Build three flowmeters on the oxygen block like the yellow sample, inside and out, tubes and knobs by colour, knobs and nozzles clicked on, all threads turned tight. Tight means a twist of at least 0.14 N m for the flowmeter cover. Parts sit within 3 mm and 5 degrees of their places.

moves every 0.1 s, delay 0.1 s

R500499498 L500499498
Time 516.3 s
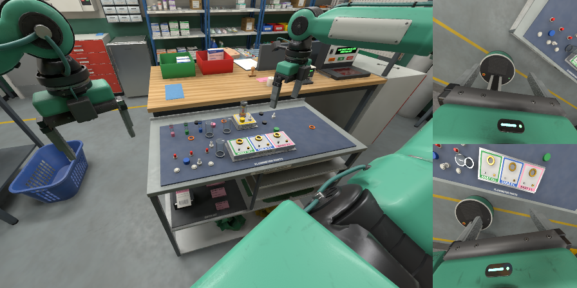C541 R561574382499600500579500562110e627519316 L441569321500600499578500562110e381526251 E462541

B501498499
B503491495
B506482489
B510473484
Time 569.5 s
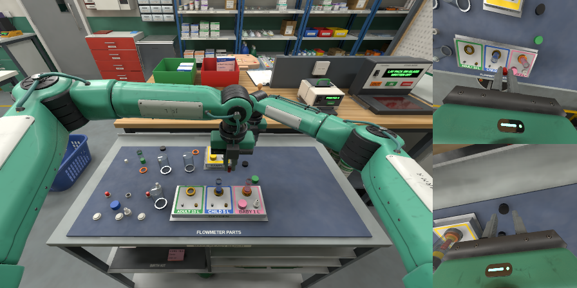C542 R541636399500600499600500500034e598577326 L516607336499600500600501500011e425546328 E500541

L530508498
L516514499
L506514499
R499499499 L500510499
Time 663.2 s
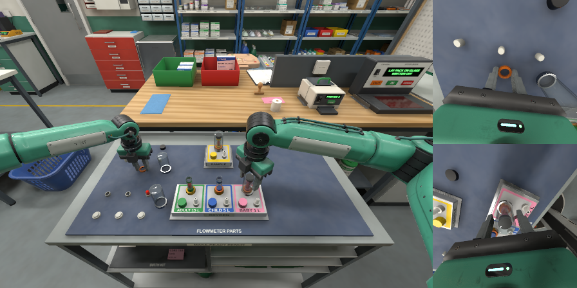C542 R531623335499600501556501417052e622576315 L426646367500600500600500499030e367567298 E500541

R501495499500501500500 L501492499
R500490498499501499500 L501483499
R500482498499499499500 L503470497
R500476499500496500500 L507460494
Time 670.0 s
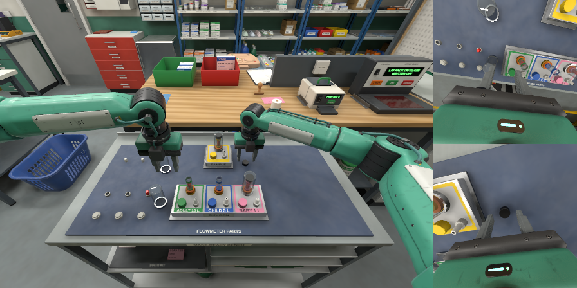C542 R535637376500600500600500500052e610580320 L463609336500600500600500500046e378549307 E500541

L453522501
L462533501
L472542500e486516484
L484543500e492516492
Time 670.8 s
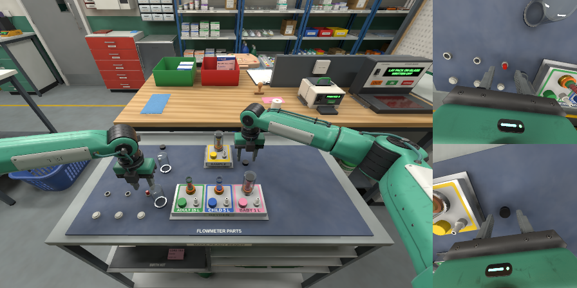C542 R535637376500600500600500500052e610580320 L441635336500600500600500499046e362562291 E500541

hold
hold
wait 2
L500505498500500500483
L500510498
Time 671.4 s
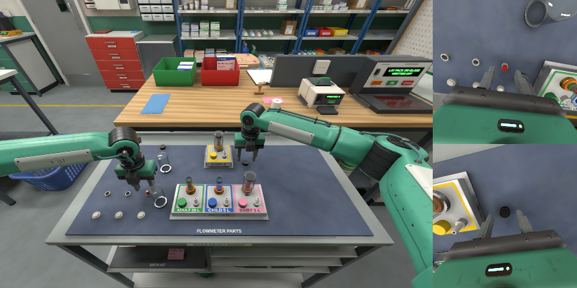C542 R535637376500600500600500500052e610580321 L441637336500600500600500499042e362563292 E500541

L500512498
L501509499
L501505499
hold
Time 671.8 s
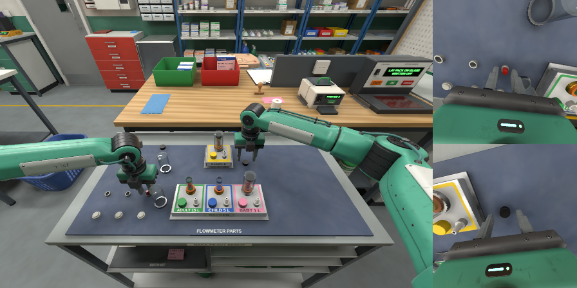C542 R535637376500600500600500500052e610580321 L441642336500600500600500500029e362565292 E500541

hold
hold
L501499499500500501480
hold
hold
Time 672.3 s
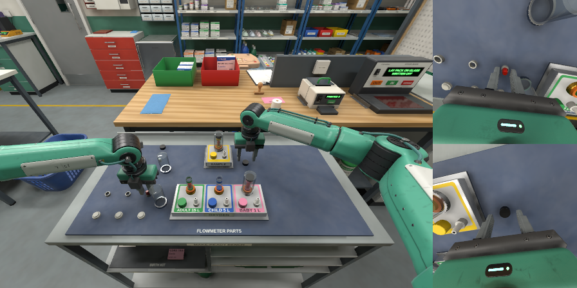C542 R535637376500600500600500500052e610580321 L441642336499600500600501499014e362565292 E500541

hold
L500495499
L500489499
L502478499
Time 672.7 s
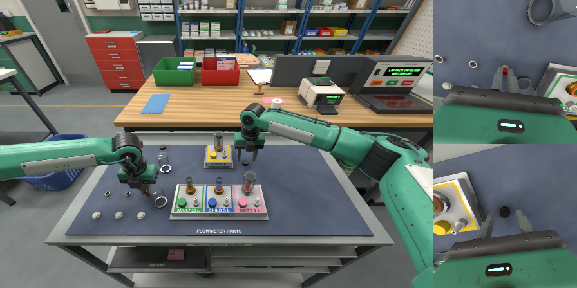C542 R535637376500600500600500500052e610580320 L441641336499600500600501499011e362565292 E500541

L505465499
L512457499
L522455498e512480514
L533460498500500500500e521479523
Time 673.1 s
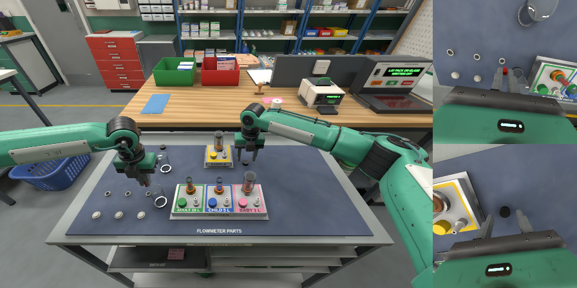C541 R535637376500600500600500500052e610580321 L445626336500600500600500500011e363560293 E500541

L541467498e526483528
L547475498e533486532
L550481498e537488533
L552485498e542490533
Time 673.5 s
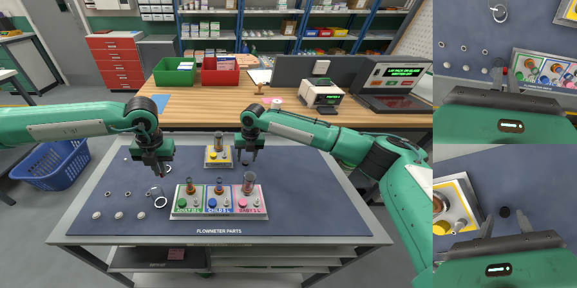C542 R535637376500600500600500500052e610580320 L462613336499600500600501500011e373552304 E500541

L552486498e542491530
L552487498e545492528
L552487498e545492525
L550488498e544492521
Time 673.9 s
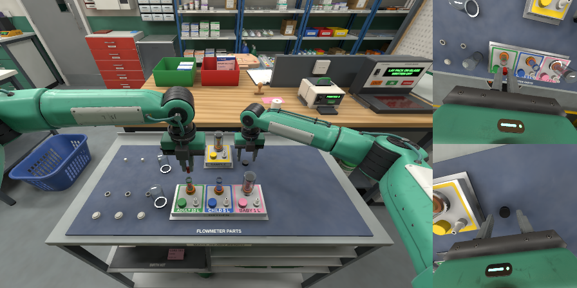C542 R535637376500600500600500500052e610580320 L485608335499600500600501500011e392548317 E500541

L547490498500500499500
L539496498
L527506498
L515513499
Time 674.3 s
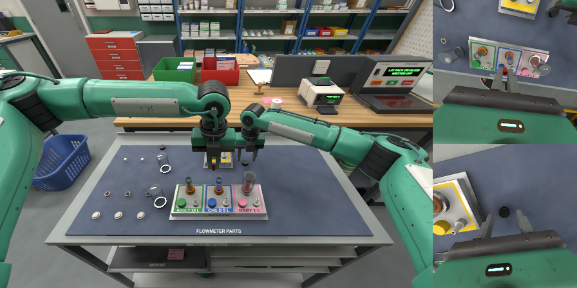C542 R535637376500600500600500500052e610580320 L503605335499600500600501500011e410545325 E500541

L506514499
L501509499
L499504499
hold
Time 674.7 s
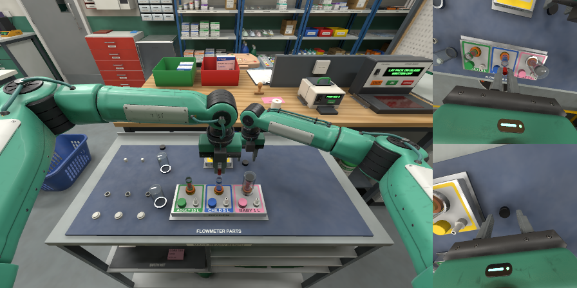C542 R535637376500600500600500500052e610580320 L506610335499600500600501500011e414548326 E500541

hold
hold
hold
hold
hold
L499499499
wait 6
R499505499500500500490 L499505499
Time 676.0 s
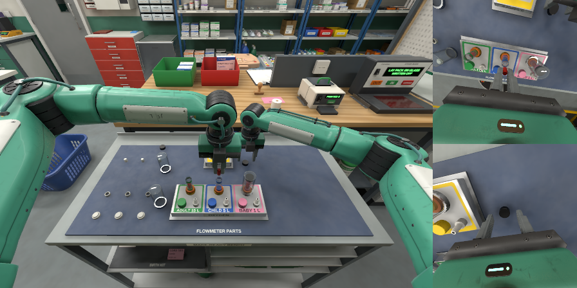C542 R535637376500600500600500500052e610580320 L505610335500600500600500500011e414548326 E500541

R499510498 L500510500
R499512498 L500513500
R500509499 L500512500
R500505499 L500510499
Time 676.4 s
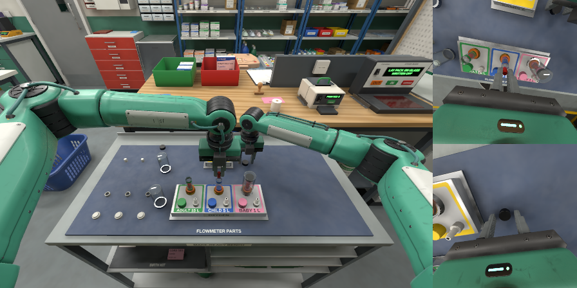C542 R535641375500600500600500500042e610582320 L505615336499600500600501500011e414550327 E500541

L500508499
L500505498
hold
hold
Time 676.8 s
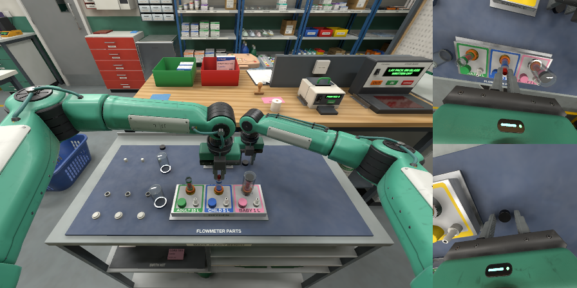C542 R535642375500600500600500500042e610583320 L506618335499600500600501500011e414552327 E500541

hold
R500499500500500500478 L499499500501500499531
hold
R499499499 L500499499500500500500
hold
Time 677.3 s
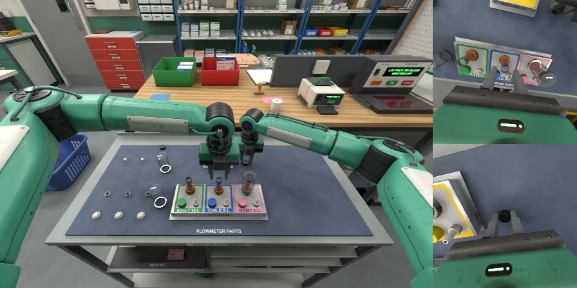C542 R535642376500600500600500500026e610583320 L505618336500600501600500500042e414552327 E500541

L499496500
R500499499500500500491 L497492501
L490492508
L480497518
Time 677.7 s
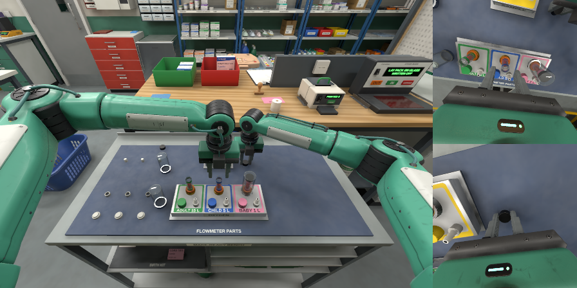C542 R535642376500600500600500500026e609583320 L505616336500600500600500500042e414552327 E500541

R499495499 L470503527
R499489498 L465507532e474504491
R494480492 L463509534
R487472482 L463508535
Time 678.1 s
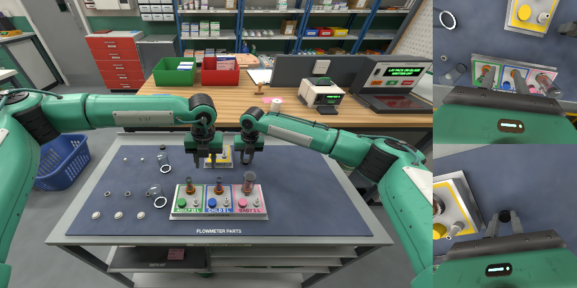C542 R535639375500600500600500500026e610582320 L492618349500600500600500500042e405552324 E500541

R480468472 L463509535
R476467466e496487504 L462509535
R474468464e494485505 L462509535
R474468464 L463509535
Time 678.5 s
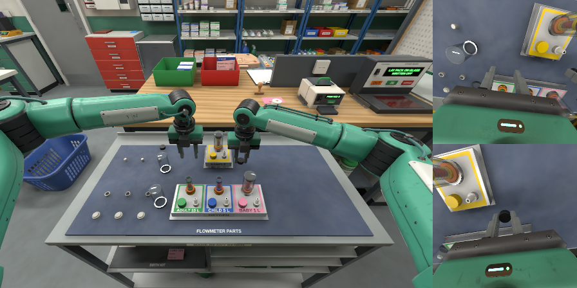C542 R526626363500600501600500500026e610577321 L476622364500600500600500500042e396556320 E500541

R474468464 L464509535
R474468463 L464509535
R474469464 L464509534
R476472466 L463509534
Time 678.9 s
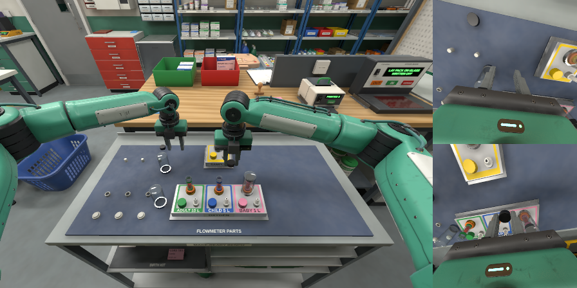C542 R515613347500600500600500499026e605572324 L460626380500600500600500500042e391559318 E500541

R480481470 L464510535500500500500
R484493477 L465512534
R491504485 L469515530
R497510493 L477519523
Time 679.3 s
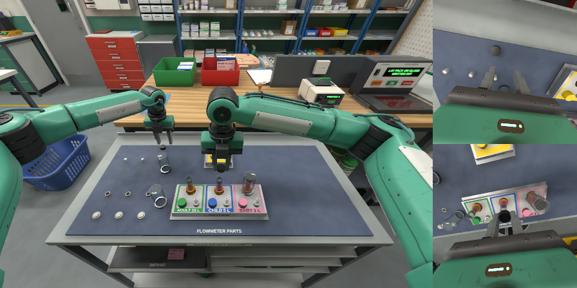C542 R507608336500600500600500500026e599568327 L444632395501600500600499500042e392563318 E500541

R500509498500500501500 L487519513
L495515505
L500508500
L501503499
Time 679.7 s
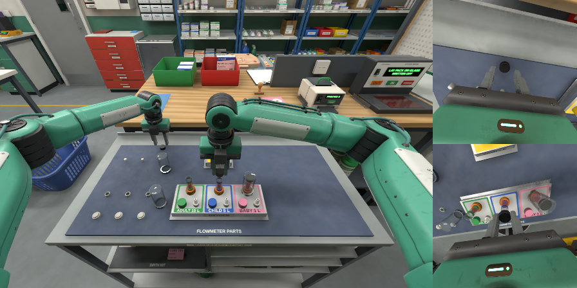C542 R507611335500600500600500500026e598571326 L439639400500600500600500499042e394567319 E500541

hold
hold
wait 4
L502498499
hold
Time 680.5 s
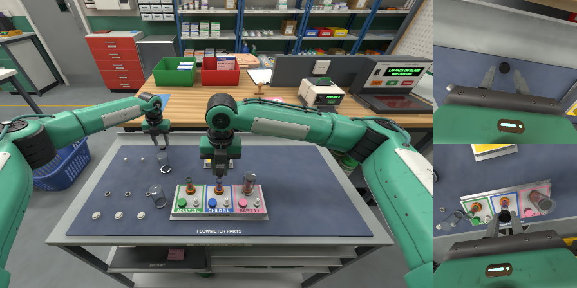C542 R507611335500600500600500500026e598571326 L439640400500600500600500500042e394568319 E500541

hold
hold
R501505498 L501504499
R501510498 L501509500
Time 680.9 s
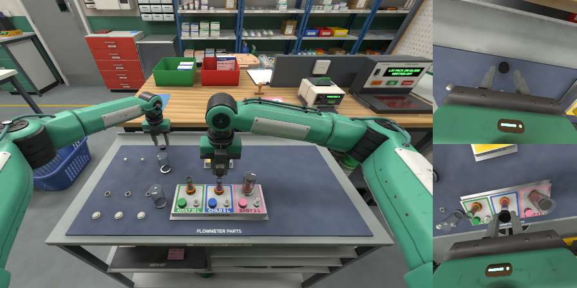C542 R507611335500600500600500500026e598571326 L439640400500600500600500500042e394568320 E500541

R501512499 L500511500
R501511499 L500509499
R500510499e499501500 L501505498
R500507499e499501500 L501501498
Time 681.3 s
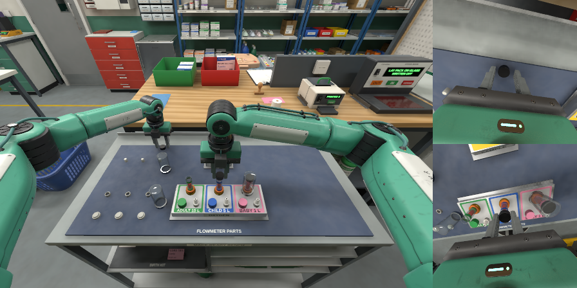C542 R507615335500600500600500500026e599573326 L439644400500600500600500500042e395570320 E500541

R501503499
L500499499
hold
hold
